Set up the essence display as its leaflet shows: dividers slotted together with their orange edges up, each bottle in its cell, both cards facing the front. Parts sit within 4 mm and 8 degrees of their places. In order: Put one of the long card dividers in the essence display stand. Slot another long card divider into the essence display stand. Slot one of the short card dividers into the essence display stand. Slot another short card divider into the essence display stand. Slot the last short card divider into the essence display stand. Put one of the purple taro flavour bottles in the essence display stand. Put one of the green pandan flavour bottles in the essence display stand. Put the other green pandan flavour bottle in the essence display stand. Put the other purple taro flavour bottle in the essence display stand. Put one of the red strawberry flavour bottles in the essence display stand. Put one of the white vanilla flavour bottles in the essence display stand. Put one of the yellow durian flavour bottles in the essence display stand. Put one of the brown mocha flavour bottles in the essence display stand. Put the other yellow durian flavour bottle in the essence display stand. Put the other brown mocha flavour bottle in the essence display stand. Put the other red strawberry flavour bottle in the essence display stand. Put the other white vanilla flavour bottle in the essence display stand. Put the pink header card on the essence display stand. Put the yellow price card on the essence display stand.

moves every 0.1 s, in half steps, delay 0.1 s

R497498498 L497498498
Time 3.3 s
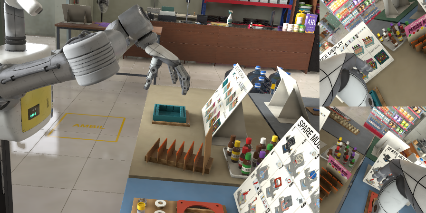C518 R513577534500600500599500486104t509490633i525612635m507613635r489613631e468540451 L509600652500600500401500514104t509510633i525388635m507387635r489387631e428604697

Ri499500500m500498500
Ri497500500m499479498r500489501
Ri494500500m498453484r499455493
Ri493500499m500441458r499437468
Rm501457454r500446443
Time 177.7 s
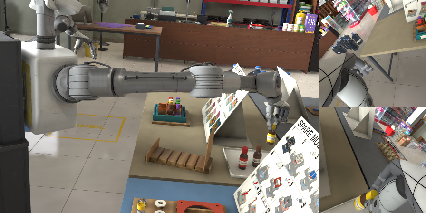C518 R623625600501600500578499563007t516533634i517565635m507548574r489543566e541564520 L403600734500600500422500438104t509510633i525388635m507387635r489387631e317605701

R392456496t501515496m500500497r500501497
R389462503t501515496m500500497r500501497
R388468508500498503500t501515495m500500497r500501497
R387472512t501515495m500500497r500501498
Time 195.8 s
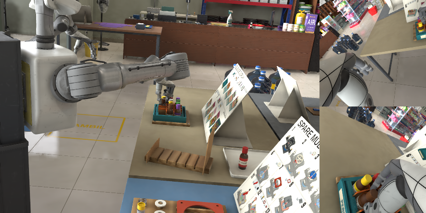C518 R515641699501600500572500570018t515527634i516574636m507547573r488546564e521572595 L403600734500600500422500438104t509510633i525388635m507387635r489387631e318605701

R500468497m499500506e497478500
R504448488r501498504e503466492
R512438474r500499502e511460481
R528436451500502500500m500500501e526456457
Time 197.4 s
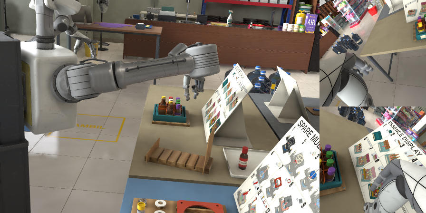C518 R548616642501600501574499567017t515527634i516574636m507547580r489543571e540553532 L403600734500600500422500438104t509510633i525388635m507387635r489387631e318605701

R560496398498502499500
R560498398500504500500e487496406
R560500398e482494410
R560502398499502502500
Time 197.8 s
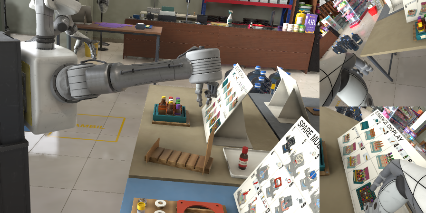C518 R560616621501600501576499566017t515527634i516574636m507547580r489543571e537553512 L403600734500600500422500438104t509510633i525388635m507387635r489387631e317605701

R561504399
R561506399500502500500
R561508399500504500500
R560512398
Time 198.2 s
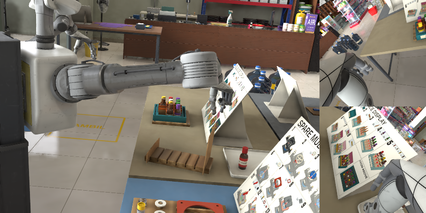C518 R573617601500600501576499565017t515527634i516574636m507547580r489543571e532553495 L403600734500600500422500438104t509510633i525388635m507387635r489387631e318605701

R559514399e470496443
R559522399
R558526404500502500500
R552536412
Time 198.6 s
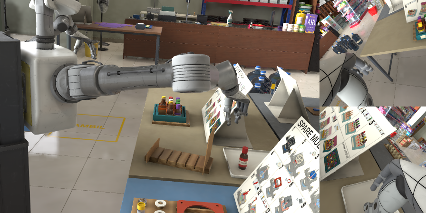C518 R585621580500600500577500564017t515527634i516574636m507547580r489543571e525553484 L403599734500600500422500438104t509510633i525388635m507387635r489387631e318605701

R544542426
R529544447498502499500
R514542471
R505528489
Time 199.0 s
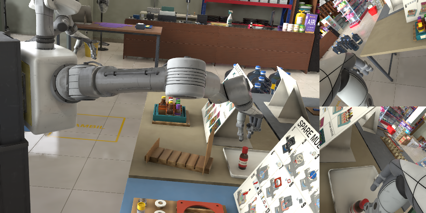C518 R593629567500600500578500563017t515527634i516574636m507547580r489543571e524556480 L403599734500600500422500438104t509510633i525388635m507387635r489387631e318605701

hold
R498500499
R497498498
hold
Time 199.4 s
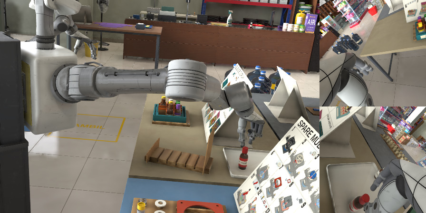C518 R593632566500600500578500563017t515527634i516574636m507547580r489543571e524556480 L403599734500600500422500438104t509510633i525388635m507387635r489387631e318605701

hold
hold
R496498502
hold
hold
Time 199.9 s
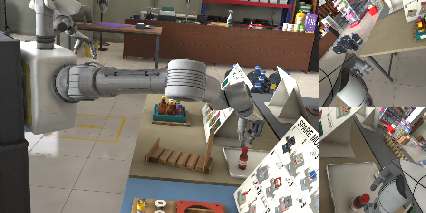C518 R593632566500600500578500563017t515527634i516574636m507547580r489543571e524556480 L403599734500600500422500438104t509510633i525388635m507387635r489387631e318605701

hold
R501518498
R503536500t500502500i500496500
R503544500502500501500t501505500i500493500
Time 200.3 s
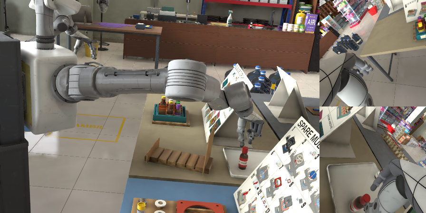C518 R593635566500600500578500563017t515527634i516574636m507547580r489543571e525558481 L403599734500600500422500438104t509510633i525388635m507387635r489387631e318605701

R501538498t501505500
R500522497t501505500i501493500
R498508499t501504500i501493500
Rt500502500i500498499
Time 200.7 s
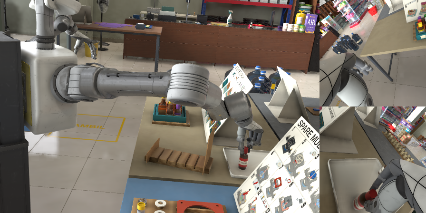C518 R594641566500600500578500563008t516533634i517567636m507547580r489543571e526560482 L403599734500600500422500438104t509510633i525388635m507387635r489387631e318605701

R497496500t501505499i501493498
R498482499t501511497i502489496m500500497r500500497
R497460500t501515495i502485495
R490438510t501515495i502486495m500500496r500500497e493474500
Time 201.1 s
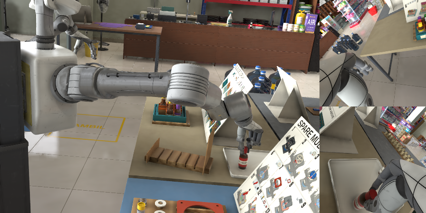C518 R594639566500600500578500563007t516533634i517565636m507547579r489544569e525559481 L403600734499600500422500438104t509510633i525388635m507387635r489387631e318605701

R480428525500498500500t501515495i502485495m500500497r500500497
R465428548t501515496m500500497r500500497
R452436569t501515496m500500497r500500497
R444446583500498500500t501515496m500500497r500501497
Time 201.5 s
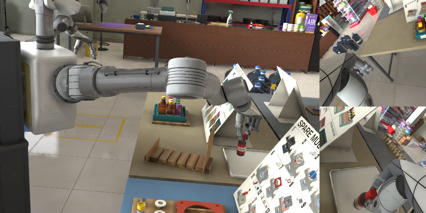C518 R589626574500600501577500563006t516534634i517565636m507547575r489544566e525554483 L403599734500600500422500438104t509510633i525388635m507387635r489387631e318605701

R442456586t501515495m500500497r500501497
R439464587500498500500t501515495m500500497r500501497
R439468587500498500500t501515496m500500497e526486556
R438474588500498500500t501515496m500500497r500501498
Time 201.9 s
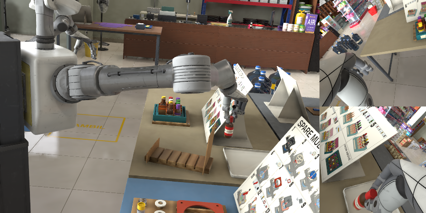C518 R577617592500600501577500564006t516534634i517565636m507548571r489545562e530553492 L403599734499600500422500438104t509510633i525388635m507387635r489387631e318605701

R440476590500498500500t501515496m500501497
R437480590t501515496r500502499
R438482588500496500500t501515496
R437482590t501515495
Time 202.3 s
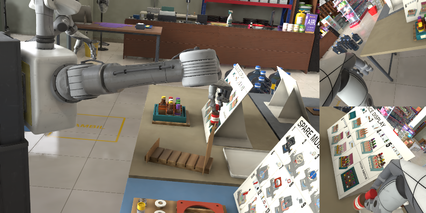C518 R565613610500600500576500565007t516534634i517565636m507548568r489546560e535551506 L403600734499600500422500438104t509510633i525388635m507387635r489387631e318605701

R438486591t501515495e520492589
R438488591502498501500t501515495e515490595
R436488592t501515496e511492597
R437492590500498500500t501515496e507496599
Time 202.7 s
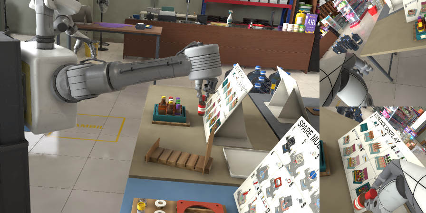C518 R553610630500600500575500566007t516534634i517565636m507549568r489547560e539550525 L403600734499600500422500438104t509510633i525388635m507387635r489387631e317605701

R437494590501496498500t501515496e501498604
R438496588t501515496
R438498588t501515495
R438502588502498501500t501515495
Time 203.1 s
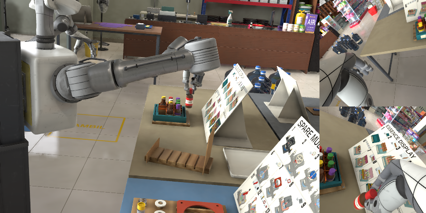C518 R540610649500600500574500568007t516534634i517565636m507549568r489547560e539550545 L403600734500600500422500438104t509510633i525388635m507387635r489387631e317605701

R437504590t501515495e479504606
R438506588501498498500t501515496e473502604
R438510588501498498500t501515496e469510604
R438516588t501515496e465520603
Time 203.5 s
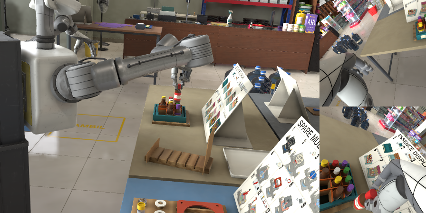C518 R528611668500600500573500569007t516534634i517565636m507549568r489547560e534550567 L403600734499600500422500438104t509510633i525388635m507387635r489387631e317605701

R440522585t501515495e462524596
R449532574503498500500t501515495e463526585
R460538558t501515495
R475540534t501515496
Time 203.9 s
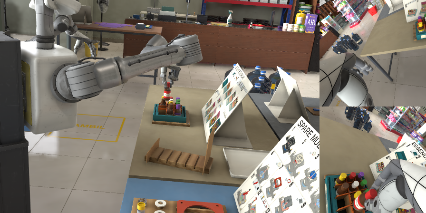C518 R516617685500600500572500569007t516534634i517565636m507549568r489547560e527555584 L403600734500600500422500438104t509510633i525388635m507387635r489387631e318605701

R488536516t501515496
R498522503t501515496
Rt501515496
Rt501515495
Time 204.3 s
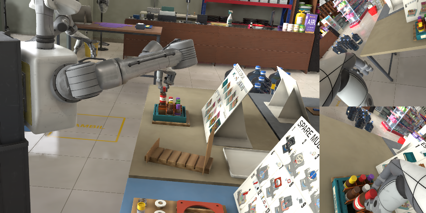C518 R514623689500600500572500570007t516534634i517565636m507549568r489547560e526559587 L403600734500600500422500438104t509510633i525388635m507387635r489387631e318605701

Rt501515495
Rt501515495
Rt501515496
R501498496t501515496
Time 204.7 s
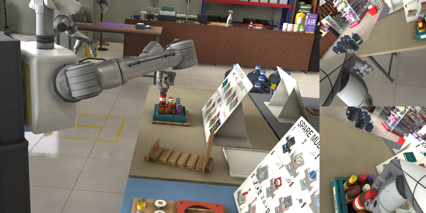C518 R514623689500600501572500570007t516534634i517565636m507549568r489547560e526559586 L403600734500600500422500438104t509510633i525388635m507387635r489387631e317605701

R502496494t501515496
Rt501515495
Rt501515495
Rt501515495
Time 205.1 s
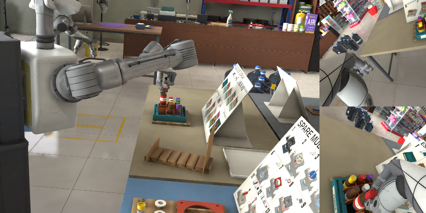C518 R514623689500600501572499570007t516534634i517565636m507549568r489547560e526559586 L403600734500600500422500438104t509510633i525388635m507387635r489387631e318605701

Rt501515496
R500502497t501515496
R500510497t501515496
R500518497t501515495
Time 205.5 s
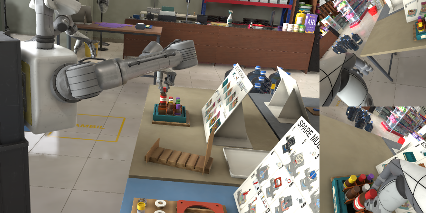C518 R514624689500600501572499570007t516534634i517565636m507549568r489547560e526559586 L403600734500600500422500438104t509510633i525388635m507387635r489387631e318605701

R500522497t501515495
R500528497t501515495
R501534496t501515496
R501542496t501515496e499526509
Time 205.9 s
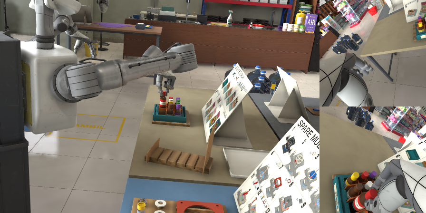C518 R514630689500600501572500570007t516534634i517565636m507549568r489547560e527563587 L403600734500600500422500438104t509510633i525388635m507387635r489387631e318605701

R500546497t501515496e497528510
R500544497t501515495e497530510
R500534497t501515495e499522504
R501522496t500508498i501492498e498520506
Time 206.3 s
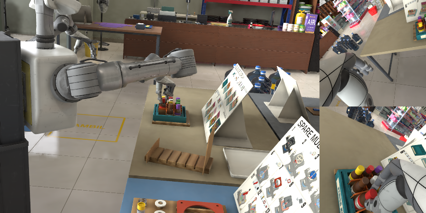C518 R514639689500600501572500570007t516534634i517565636m507549568r489547560e527568588 L403600734500600500422500438104t509510633i525388635m507387635r489387631e317605701

R500512497t500500501i500499500e499512502
R501504498t500499500i500501500
hold
Rt500500499i500501499
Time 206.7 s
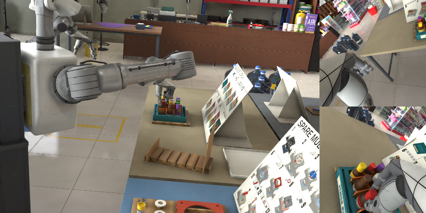C518 R515641689500600501572499570009t515532634i517567636m507549568r489547560e527569588 L403599734500600500422500438104t509510633i525388635m507387635r489387631e318605701

Rt500499500i500501500
Rt499495500i499505500m500500501
Rt499493500i499508500m500500502r500498505
Rt499495500i499506500m500499507
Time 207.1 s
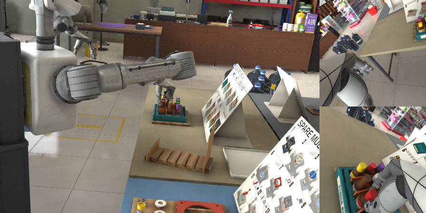C518 R515641689500600501572499570016t515528634i516571636m507548569r489546561e527570588 L403600734500600500422500438104t509510633i525388635m507387635r489387631e318605701

Rt500499500i500503500m500499505r500499506
Rt500502500m500499508r500499506
R500486497m500500506r500499505
R500468497t500501500m500500506r500499504
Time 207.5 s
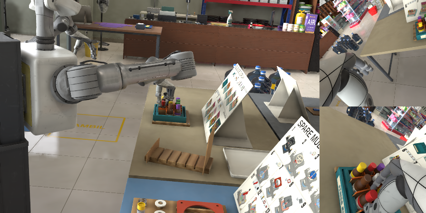C518 R515640689500600501572499570017t515527634i516575636m507547577r489544569e527569588 L403600734500600500422500438104t509510633i525388635m507387635r489387631e318605701

R501450486m500500502
R505440469m500500501
R514438443e524454450
R524444416499500502500
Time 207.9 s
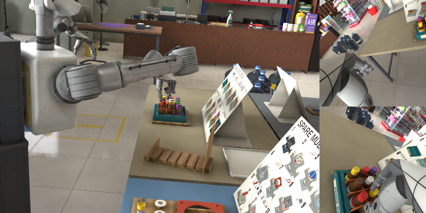C518 R516630684500600501572499570017t515527634i516575636m507547580r489544571e529562582 L403600734500600500422500438104t509510633i525388635m507387635r489387631e318605701

R534452399499502502500
R541462393
R546468393e530474401
R551474393497502500500e525472394
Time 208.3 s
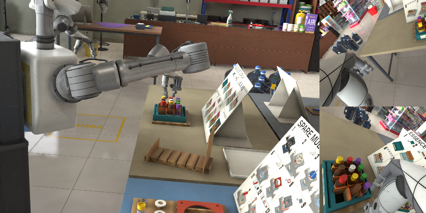C518 R523621663500600501573499569017t515527634i516575636m507547580r489544571e537556561 L403600734500600500422500438104t509510633i525388635m507387635r489387631e318605701

R557478395e520478391
R561482396e514488392
R566484399497502500500e509490393
R569486402e502492395
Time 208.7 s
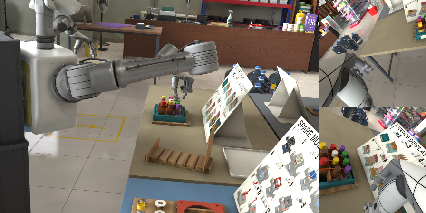C518 R535617642500600501573499568017t515527634i516575636m507547580r489544571e540552538 L403600734500600500422500438104t509510633i525388635m507387635r489387631e317605701

R574488405e495494398
R577490408500502500500e491498404
R581492413e487498409
R584494415500504500500
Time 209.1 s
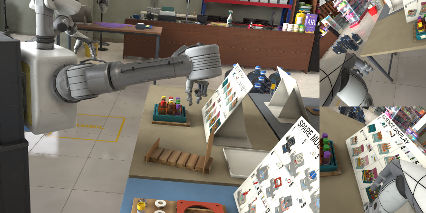C518 R551615624500600501574500567017t515527634i516575636m507547580r489544571e538551517 L403599734500600500422500438104t509510633i525388635m507387635r489387631e318605701

R588498420
R593498424
R595500428500502500500
R597500432e487500463
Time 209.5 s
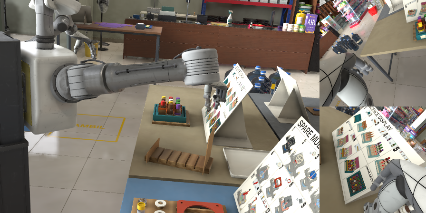C518 R569616608499600501575500566017t515527634i516575636m507547580r489544571e535552503 L403600734500600500422500438104t509510633i525388635m507387635r489387631e318605701

R599502436498502499500e490498476
R601504440498502499500e495502486
R604508445e501506498
R605510451501504498500
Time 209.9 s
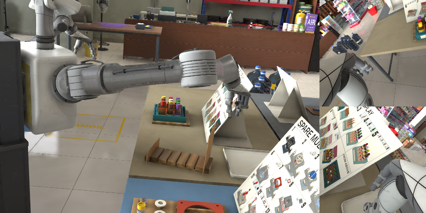C518 R590617596499600500576501565017t515527634i516575636m507547580r489544571e533552499 L403599734500600500422500438104t509510633i525388635m507387635r489387631e318605701

R606514456
R607518459
R609520466
R609526473498502499500
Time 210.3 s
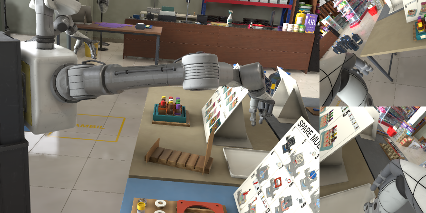C518 R612620587499600500577501564017t515527634i516575636m507547580r489544571e536556504 L403599734500600500422500438104t509510633i525388635m507387635r489387631e318605701

R599534480
R587542486500502497500
R561544490
R535540496
